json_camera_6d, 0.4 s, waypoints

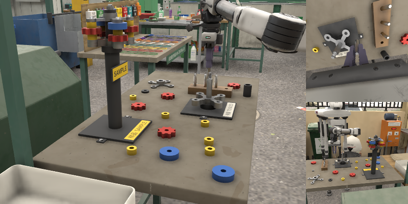R 213 -144 1216, 1 95 33, 32 -31 90, 11. Base. Camera 1265, 0 -94 -33
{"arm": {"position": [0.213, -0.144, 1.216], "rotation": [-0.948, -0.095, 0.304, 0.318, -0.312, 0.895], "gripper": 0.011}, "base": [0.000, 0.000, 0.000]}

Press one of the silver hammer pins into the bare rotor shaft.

{"arm": {"position": [0.166, -0.116, 1.139], "rotation": [-0.948, -0.097, 0.302, 0.317, -0.309, 0.897], "gripper": 0.006}, "base": [0.000, 0.000, 0.000]}
